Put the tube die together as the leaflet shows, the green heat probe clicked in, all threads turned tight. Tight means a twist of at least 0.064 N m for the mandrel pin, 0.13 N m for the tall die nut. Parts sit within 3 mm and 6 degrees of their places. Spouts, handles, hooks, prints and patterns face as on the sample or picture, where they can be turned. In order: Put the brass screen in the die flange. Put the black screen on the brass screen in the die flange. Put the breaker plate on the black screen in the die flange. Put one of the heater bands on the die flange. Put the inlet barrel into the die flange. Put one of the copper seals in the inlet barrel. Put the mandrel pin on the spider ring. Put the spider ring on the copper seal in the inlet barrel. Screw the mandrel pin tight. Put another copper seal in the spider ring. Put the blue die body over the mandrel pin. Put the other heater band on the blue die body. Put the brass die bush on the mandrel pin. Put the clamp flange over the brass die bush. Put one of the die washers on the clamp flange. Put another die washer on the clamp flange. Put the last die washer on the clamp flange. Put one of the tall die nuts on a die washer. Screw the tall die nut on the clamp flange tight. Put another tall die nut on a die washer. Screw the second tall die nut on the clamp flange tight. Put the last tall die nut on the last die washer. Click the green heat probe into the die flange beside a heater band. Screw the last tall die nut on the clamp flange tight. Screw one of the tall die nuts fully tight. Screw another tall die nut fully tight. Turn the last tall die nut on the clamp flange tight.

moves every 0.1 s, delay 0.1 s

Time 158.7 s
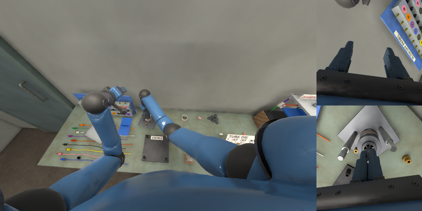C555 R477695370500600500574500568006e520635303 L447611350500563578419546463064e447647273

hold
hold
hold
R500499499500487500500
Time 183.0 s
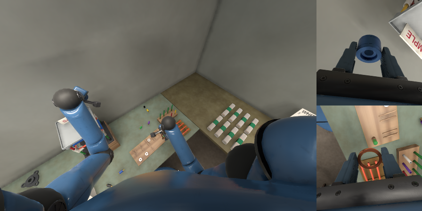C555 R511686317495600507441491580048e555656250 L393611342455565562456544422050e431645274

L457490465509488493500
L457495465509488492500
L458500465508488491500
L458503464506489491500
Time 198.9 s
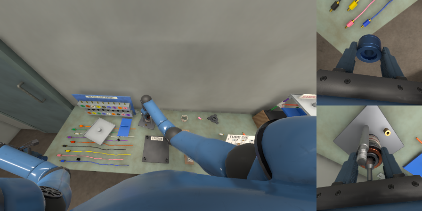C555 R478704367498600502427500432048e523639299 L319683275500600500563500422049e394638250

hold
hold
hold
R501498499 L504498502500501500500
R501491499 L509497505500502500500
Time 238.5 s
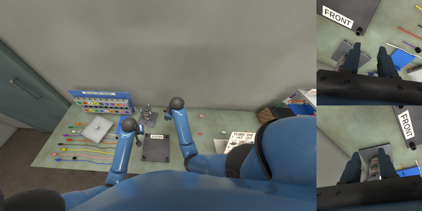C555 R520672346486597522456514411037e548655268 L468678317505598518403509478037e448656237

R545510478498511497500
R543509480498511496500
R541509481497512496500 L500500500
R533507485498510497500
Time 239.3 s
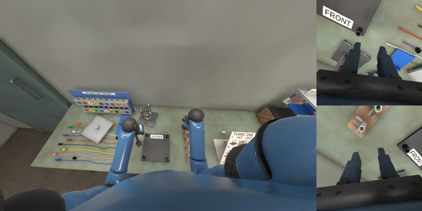C555 R550678332499598519435514426037e552656249 L468678317505598518403509478037e448656237

hold
hold
B497499497
B487496488
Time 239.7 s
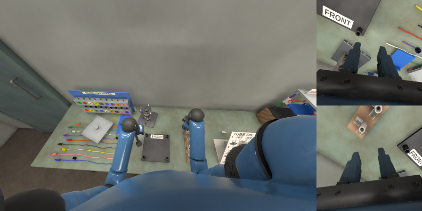C555 R550678332500598519435514426037e552656249 L468678317505598518403509478037e448656237

B473492477
B459489466
B450487459
B445485455
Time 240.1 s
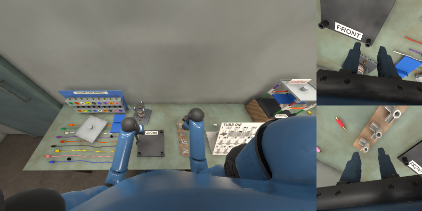C555 R551678331500598518435514426037e551656251 L469679316505598518403509478037e447656237

B446485455
B452488459
B462491467
B474493477
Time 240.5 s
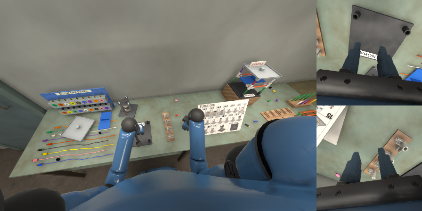C555 R550678333499598519435514426037e549656253 L467678318504598519403508478037e445656240

B488496488
B498497497
B502494501
B501488501
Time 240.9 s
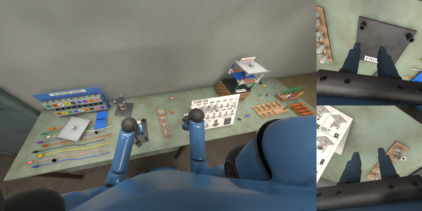C555 R550678332500598519435514426037e552656250 L468678318504598519403509478037e447656238

B499481500
B498475500
B498470500
B499466500
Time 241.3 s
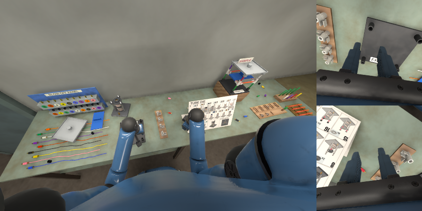C555 R551678332500598519435514426037e551656249 L468678317505598518403509478037e447656237

B500461500
R500501502 B500457500
B500454500
B500451500
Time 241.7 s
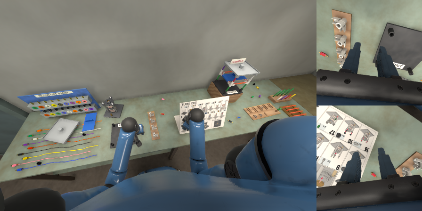C555 R551678332500598519435514426037e551656248 L469678317505598518403509478037e446656236

B499448500
B499446500
B499445500
B500444501
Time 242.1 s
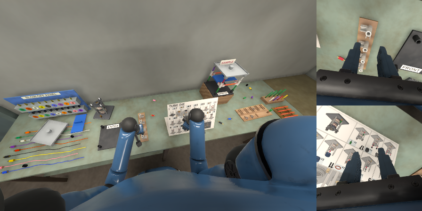C555 R550678332500598519435514426037e549656249 L468678317505598518403509478037e445656237

B500443501
B500444500
B499445500
B499446500
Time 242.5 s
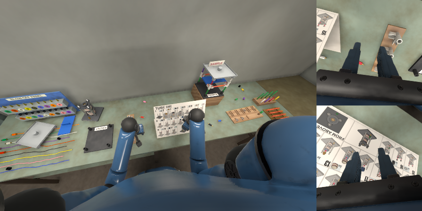C555 R550678332500598519435514426037e549656248 L468678317504598518403508478037e444656236

B499448500
B499451500
B500455500
B500458500
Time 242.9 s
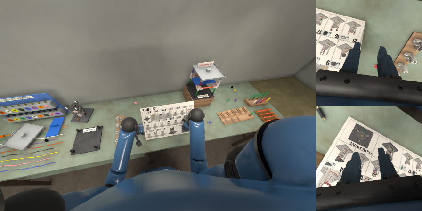C555 R550678332500598519435514426037e549656249 L468678317504598518403508478037e445656237

B500462500
B499467501
B500472500
B500477500
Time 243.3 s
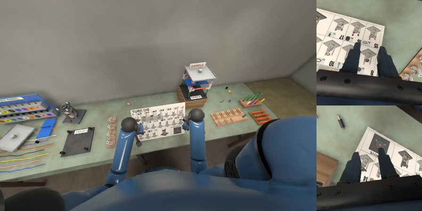C555 R550678332500598519435514426037e550656249 L468678317504598518403508478037e445656237

B500483500
B500489500
B500495500
hold
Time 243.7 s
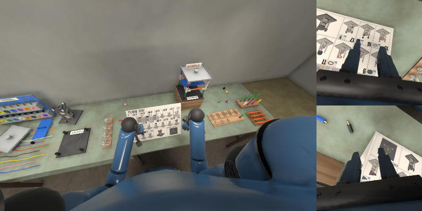C555 R550678332499598519435514426037e551656249 L468678317504598518403508478037e447656237

hold
hold
hold
hold
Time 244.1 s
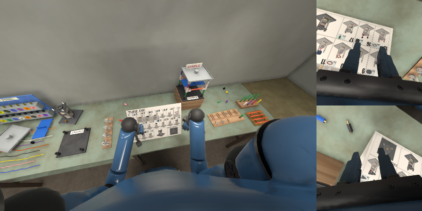C555 R551678332500598519435514426037e553656250 L468678317505598518403509478037e448656237

R507502502500502500500
R515504504499504501500
R527507508498507501500
R539510512497510501500
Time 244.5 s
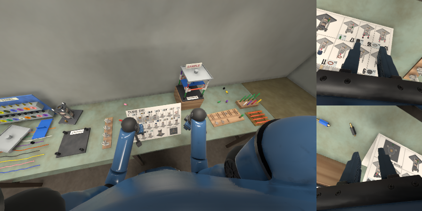C555 R555680333500598518431513428037e552656250 L468678317505598518403509478037e448656237

R547512514497512502500
R550513514497512502500
R551513514496512501500
R551513515496513500500
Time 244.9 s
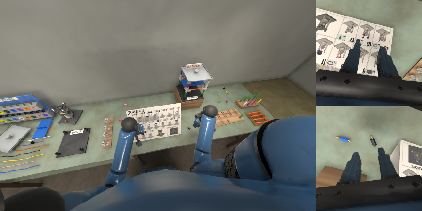C555 R575685339499599513420507441037e554656259 L468678317505598518403509478037e448656237

R551513515497513500500
R551513514497512501500
R551514514497512500500
R551515515497512500500
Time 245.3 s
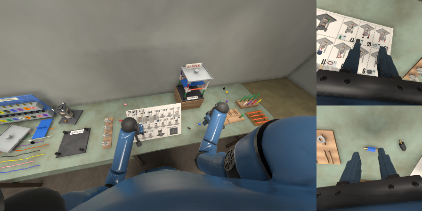C555 R598691346499600508410503457037e561654272 L468678317505598518403509478037e448656237

R550516514496511500500
R549517514497511500500
R545519513497510499500
R540520512497509499500
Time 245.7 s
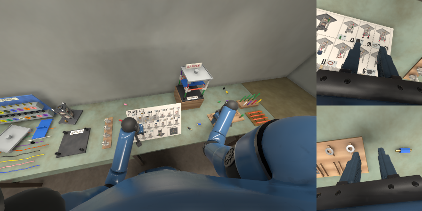C555 R619699352499600503404500473037e573649284 L468678317505598518403509478037e448656237

R528516508499507499500
R516511505500504499500
R507505502
R502501501
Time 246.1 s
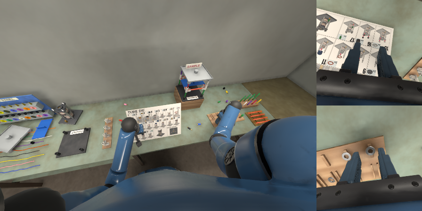C555 R630705355500600500402500481037e581643292 L468678317504598518403508478037e447656237

R500500500500500500500
hold
hold
R499503501
R497507502
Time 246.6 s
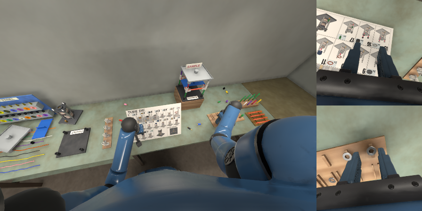C555 R631705356500600500402500481037e582642292 L468678317505598518403509478037e448656237

R497511502
R497515502
R498513501
R500509501
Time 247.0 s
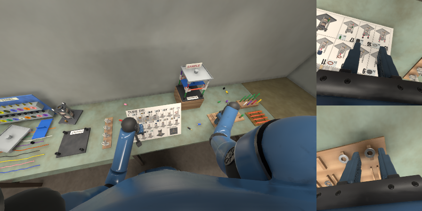C555 R629710356500600500402500481037e582642293 L468678317505598518403509478037e448656237

R500505500
hold
hold
R500499500500500500473
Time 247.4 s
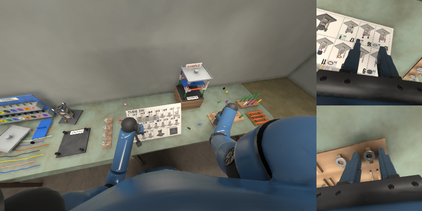C555 R629713357500600500402500481037e582642293 L468678317505598518403508478037e448656237

hold
hold
hold
hold
hold
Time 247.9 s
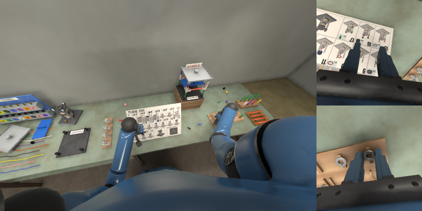C555 R629713357500600500402500481021e582642293 L468678317505598518403508478037e448656237

hold
hold
R500494499
R500485500500501500500
R499472500502506499500
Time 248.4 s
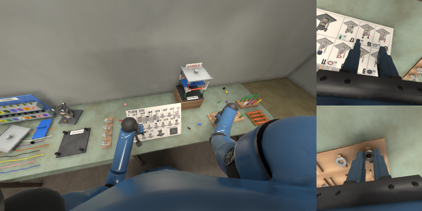C555 R629712356500600500402500481020e582642293 L468678317505598518403508478037e448656237

R497460500504511497500
R495453500507518496500
R494449500509525496500
R494448500511527497500
